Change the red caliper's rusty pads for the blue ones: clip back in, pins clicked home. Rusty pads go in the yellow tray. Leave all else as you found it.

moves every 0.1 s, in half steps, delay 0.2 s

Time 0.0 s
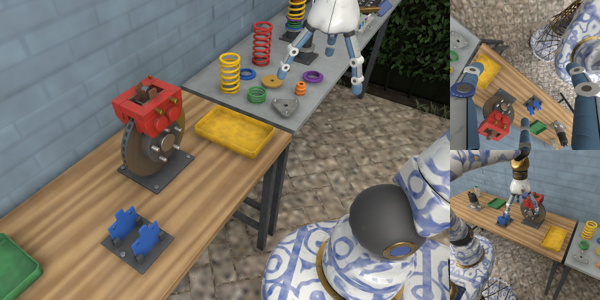C544 R547590396500600500463500407142t500418647i571541647m429541647e596535332

hold
B497498497
B489494489
B478489479
B468485470
B461482463
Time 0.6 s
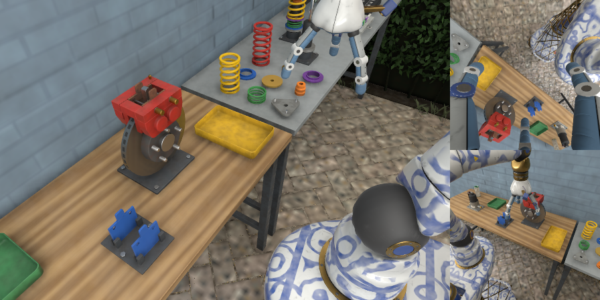C544 R553590398500600500460500408142t500418647i571541647m429541647e601535332

B458480459
B458480459
B461481463
B467484469
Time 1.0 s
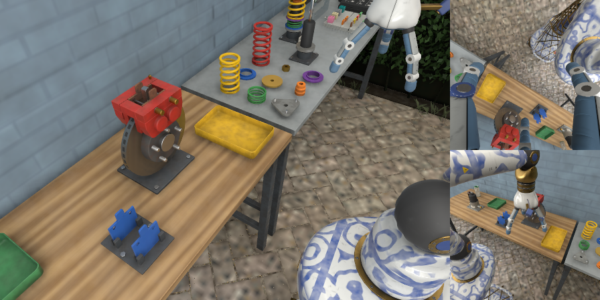C544 R581590400500600500450500413142t500418647i571541647m429541647e621535330

B477489478
B488495489
hold
hold
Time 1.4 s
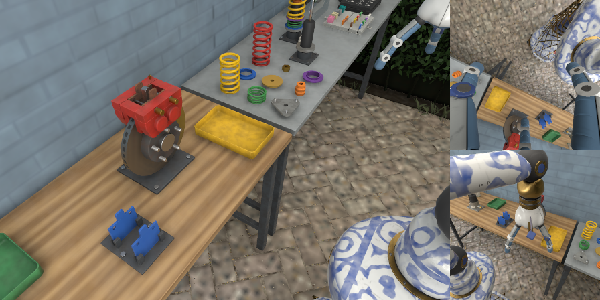C544 R599590400500600500444500417142t500418647i571541647m429541647e633535327

hold
hold
hold
hold
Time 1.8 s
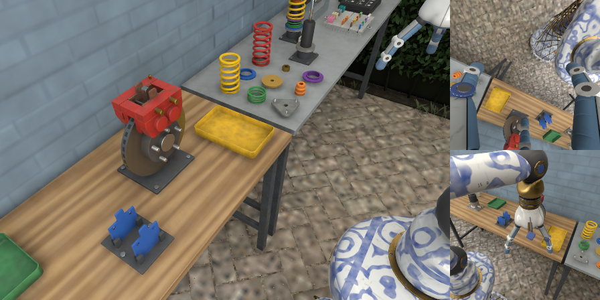C544 R598590400500600500444500417142t500418647i571541647m429541647e633535327

R491504500504498507500t500504500i497498500m503498500
R479508500508496514500t500509500i492495500m508495500
R462514501512496525500t500512500i490494500m510494500
R442520502518496533500t500510500i491495500m509495500
R420528503524498535500t500507500i491495500m509495500
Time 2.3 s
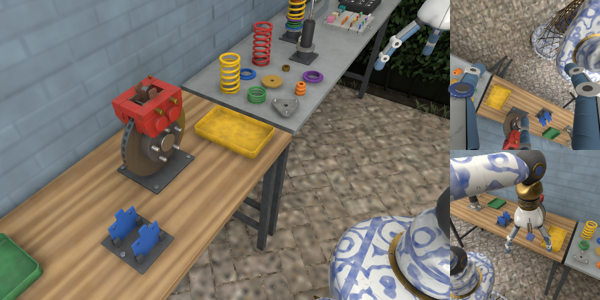C544 R595591400493600503446499416134t500425647i565537647m435537647e637537326

R403532503526502531500t500506500i491495500m509495500
R393536504526506527500t500505500i491495500m509495500
R391536505525508525500t500506500i491495500m509495500
R389536506525510525500t500507500i491495500m509495500
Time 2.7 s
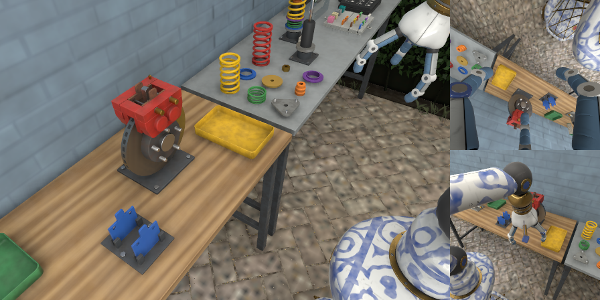C544 R577597401472594519446501416110t500435647i554531647m446531647e642539323

R389538506522510524500t500508500i491495500m509495500
R388538507522510524500t500508500i490494500m510494500
R388538507521510525500t500508500i490494500m510494500
R388538509520508528500t500508500i490494500m510494500
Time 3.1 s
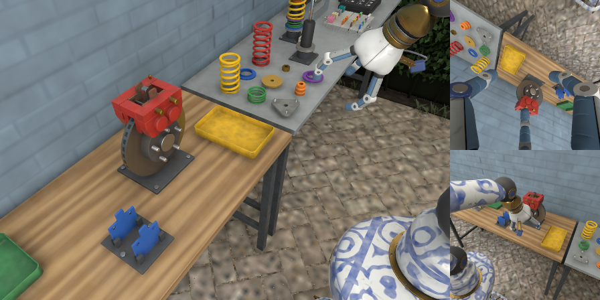C544 R554605403460584536440505420089t500444647i543525647m457525647e634535324

R387538510518508529500t500508500i489494500m511494500
R388536512517506532500t500510500i489494500m511494500
R387538510515504535500t500512499i489494499m511494499
R389540513512504539500t500512499i489493499m511493499
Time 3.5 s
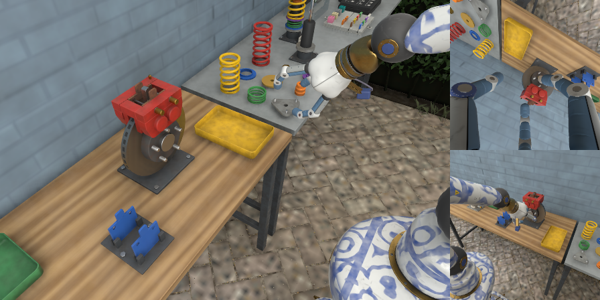C544 R531612406449570549434504425063t500454647i531518647m469518647e612528327

R390540515510504543500t500513500i495497500m505497500
R391540517506502549500t500512500i496497500m504497500
R392540516505500554500t500511500i497498500m503498500
R400538517501500556500t500504498i492496497m508496497
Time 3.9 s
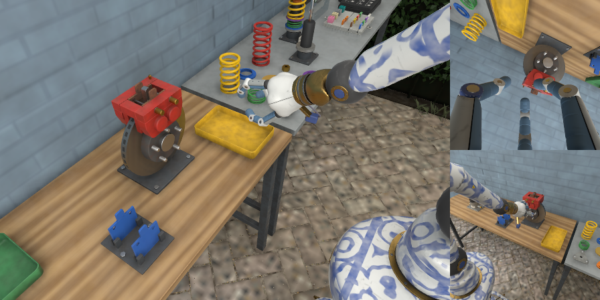C544 R508619409434550556432491427037t500469647i521512647m479512647e585529336

R408534516500500557500t500517492i474486486m526486486
R422530516497498557500t500503500i500500501m500500501
R433526514497498552500t500511497i489493494m511493494
R452520513497498540500t500493505i511507506m489507506
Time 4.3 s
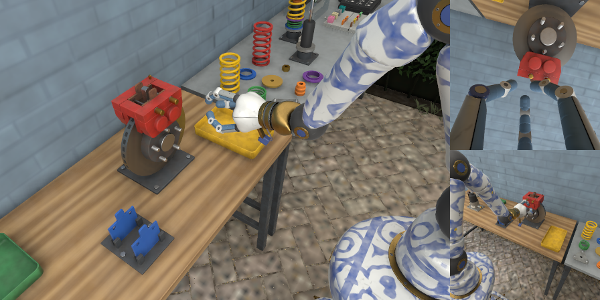C544 R488625412420521557440466428006t500483642i507504641m493504641e557541349

R470514507498498529500t500496503
R488506502
R496502500501500506500
R500500500501500502500i502501500m498501500
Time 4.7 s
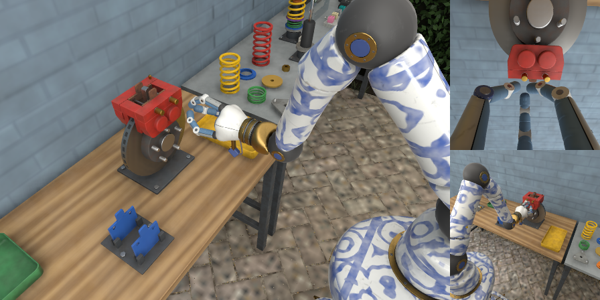C544 R479628415417502555451451428020t500480646i515509646m485509646e547551356

hold
hold
hold
hold
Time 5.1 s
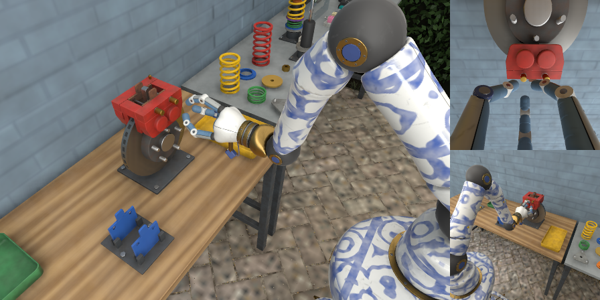C544 R479628415417500555452450428025t500479647i518510646m482510646e547552357

R494498506
R485498510
R475498521498500501500
R465498528
R464496529
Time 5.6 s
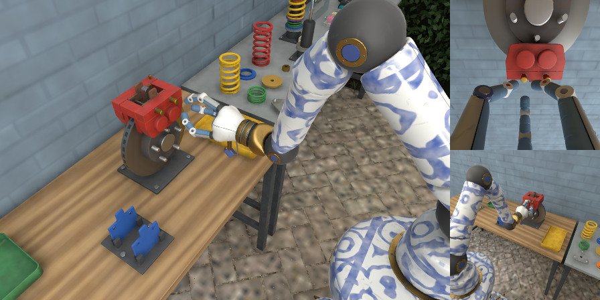C544 R476628416417500555452450428025t500479647i518510646m482510646e546553357

R467498523t500503500i498499500m502499500
R475498516t500506500i496498500m504498500
R482498512501502502500
R490500508t500506500i496498500m504498500
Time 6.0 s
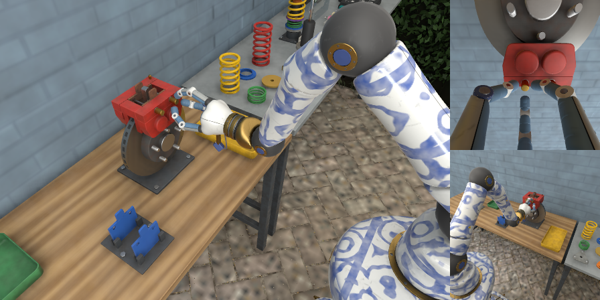C544 R469628422417500555452450428023t500481647i517510646m483510646e544555359

R496500502500500500500t500506500i496497500m504497500
Rt500501500i496497500m504497500
Ri500499500m504497500
Rt500503499i498499499m501499500
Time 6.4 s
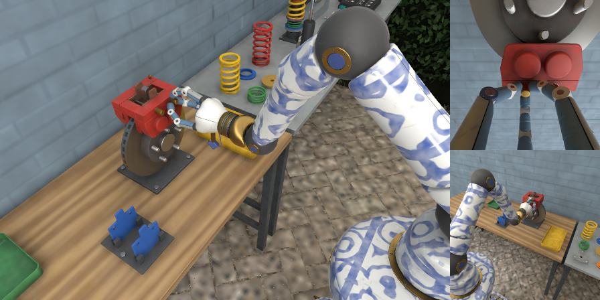C544 R468628423417500556452449428013t500487648i513508647m487507647e544556359

Rt500521489i478488485m521489486
Rt500533478i464480468m534481469
Rt500533476i463478465m536480465
R504500498t500535473i460476459m538478459
R511500491t500537469i458474452m541476453
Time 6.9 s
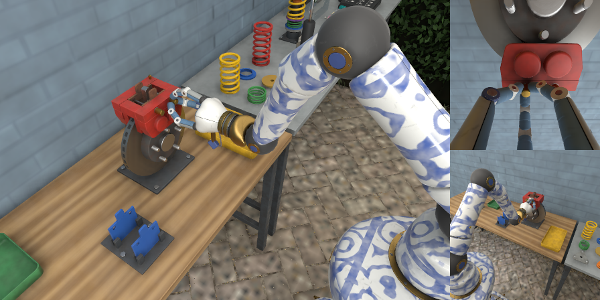C544 R467628423417500556452449428008t500490646i511507646m490506646e544556359

R521500484t500540465i456473446m543475447
R537498475
R548498467m543476447
R555498463
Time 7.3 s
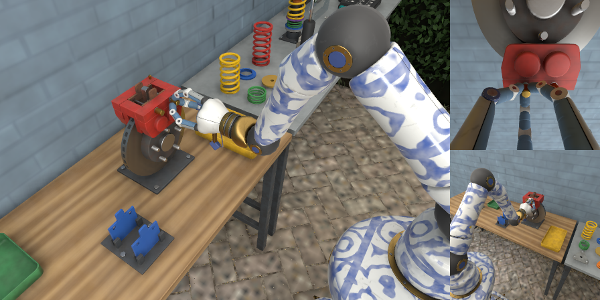C544 R470628421417500556452449428007t500490646i511507646m490505646e544555358

R555500463
R551504468
R544506471t500532476i462477463m537479463
R532508480t500512494i485490491m515491491
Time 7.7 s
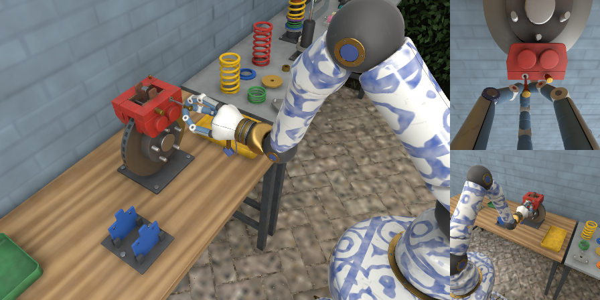C544 R480628415417500556452450428007t500490646i511507646m490506645e547552357

R518508488t500499500i500500501m500500501
R509506495t500499500i501500500m499500500
R504502498t500499499i501501499m499501499
Rt500499499i501501499m499501499
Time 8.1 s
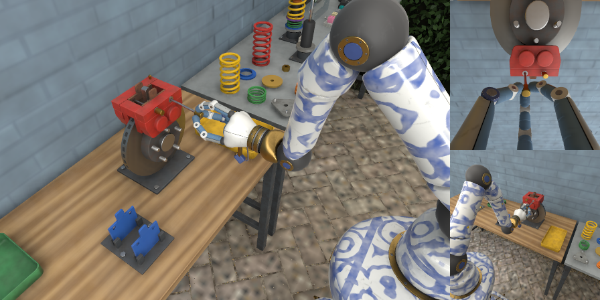C544 R485630412417500556452450428012t500487647i513508647m489506647e547552357

Rt500494499i504502499m495503499
Rt500490500i507504499m492505500
Rt500493501i505503500m494504501
Ri502501501
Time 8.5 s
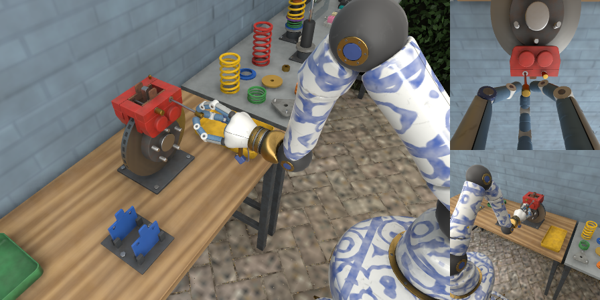C544 R485630412417500556452450428021t500482646i517510646m485509645e547552357

R502500499
R510500492
R520500487
R532498475498500501500
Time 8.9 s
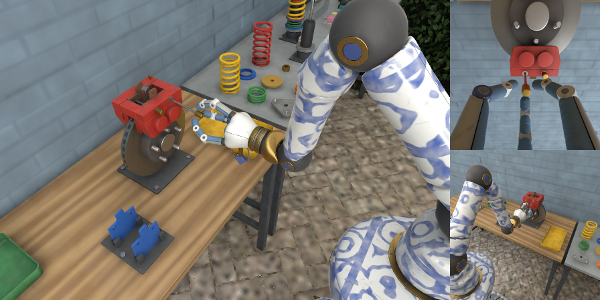C544 R485630411417500556452450428028t500478647i519511647m481511647e547551357

R534498463495500503500
R506494444483500511500
R471490439476500518500t500501500i499499500m500499500
R432490467477500517500m501499500
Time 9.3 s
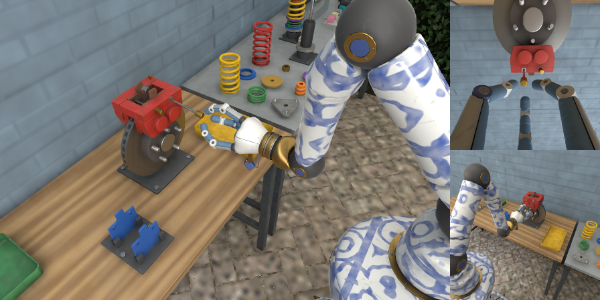C544 R490629403417500556454444431028t500478647i519511647m481511647e549549355

R407492510483500511500
R403496540
R413498550
R432498547
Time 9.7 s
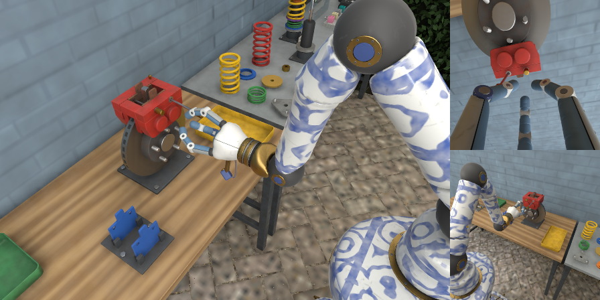C544 R474628403417500556459432439026t500479647i518511647m482510647e546551353

R448498538t500504500i497498500m502499500
R464498527t500506500i495497500m504498500
R476500518t500506500m504498500
R488500511t500506500i495497500m504498500
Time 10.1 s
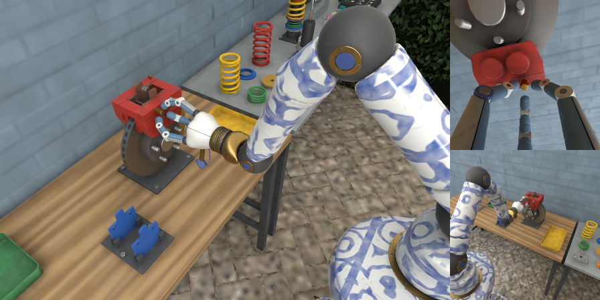C544 R462628410417500556459432439021t500482647i516509647m483510647e543555355

Ri495497500m504497500
Rt500500499i499499499m504497500
Rm505497500
Rm503499500
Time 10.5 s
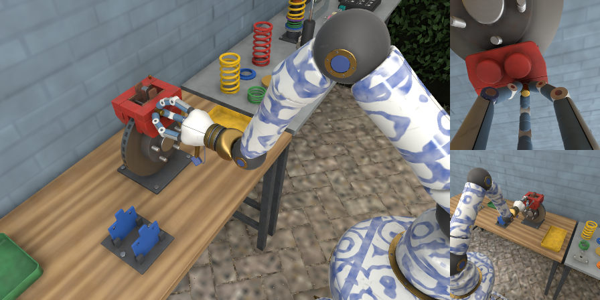C544 R460628412417500556459433439013t500486648i513508648m488507647e542555355

Rt500519491i477487486m520489487
Rt500532480i463479469m533481470
Rt500533478i461478465m535480465
hold
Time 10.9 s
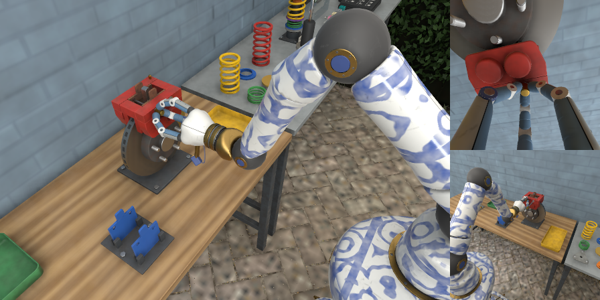C544 R460628412417500556459433439008t500488646i511507646m491506646e542555355

R510500492t500530479i463477465
R521500484e511490503
R537498475t500532477i461476461m535479463e515486498
R549498468t500535473i459474455m538477457
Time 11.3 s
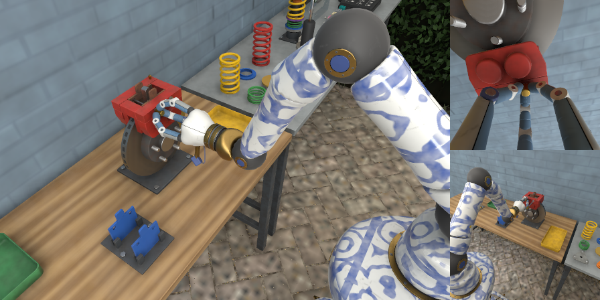C544 R461628411417500556459433439008t500488646i511508646m491505646e543555356

R553498464t500538468i456473447m541476449
R553500464t500539466i456472444m542476446
R550504466i456472445
R543506470t500532477i463475462m536479463
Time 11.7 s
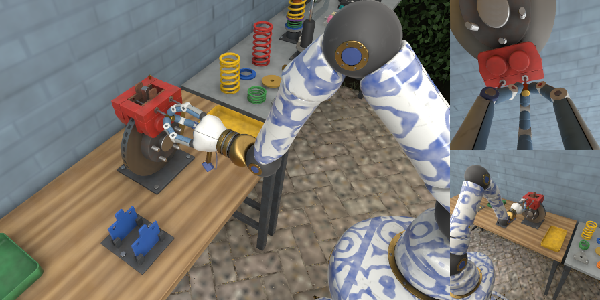C544 R470628405417500556459433439007t500489646i510508646m491505646e546552354

R533506477t500512494i485490491m515491491
R518508488t500499500i500500501m500500501
R509506495t500499500i501500500m499501500
Rt500499499i501500499m499501499
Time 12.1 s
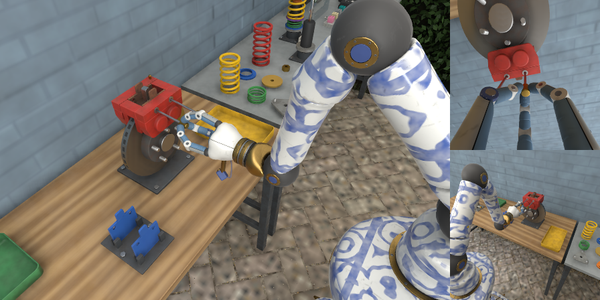C544 R477629400417500556459433439010t500487646i511509647m490505647e546551353

Rt500499499i501500499m499501499
Rt500495500i504502499m494503500
Rt500491500i507503499m492505500
Rt500493501i506502500
